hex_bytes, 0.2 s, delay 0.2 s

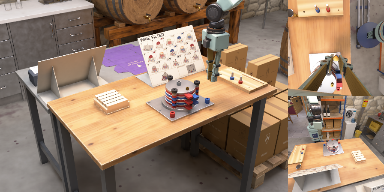R 337 760 1572, 1 100 0, 40 0 -92, 23. Camera 899, -1 48 88, 100 2 0

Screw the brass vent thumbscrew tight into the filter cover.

71E7B878F80E7FB45EEAD
